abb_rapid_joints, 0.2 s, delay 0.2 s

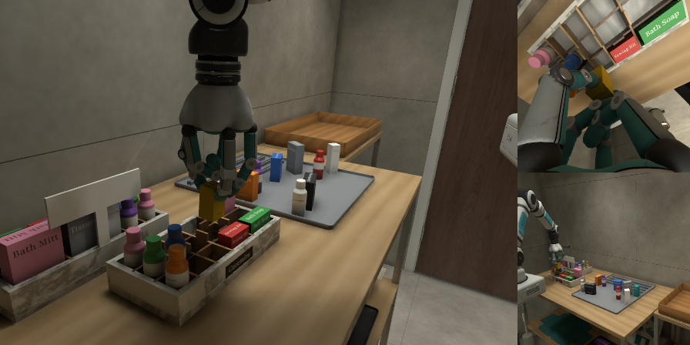R joints -26 38 89 0 53 -144, 598 261 159, 0 0 -100, -98 18 0, 24, tips 0 -26 145, -20 7 92, 10 14 147, -10 14 147, 14 5 119. Torso joints 721. Base. Camera 377 707 354, 32 -89 -32, -94 -35 5
MoveAbsJ [-25.8,37.9,88.8,-0.1,53.2,-143.9], vmax, fine, tool0;
g_MoveTo 23.6;
Set_thumb [0.0,-25.5,145.3];
Set_index [-20.4,6.8,92.0];
Set_middle [9.7,14.0,147.3];
Set_ring [-9.6,13.8,146.9];
Set_little [13.6,4.6,118.7];
Set_torso [720.6];
Set_base [0.0,0.0,0.0];

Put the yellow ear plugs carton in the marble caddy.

MoveAbsJ [-25.4,40.2,88.1,0.9,52.8,-145.4], vmax, fine, tool0;
g_MoveTo 9.1;
Set_thumb [0.0,-18.8,142.2];
Set_index [-20.5,6.3,94.0];
Set_middle [7.0,8.4,144.8];
Set_ring [-8.4,9.3,144.7];
Set_little [17.5,5.5,113.4];
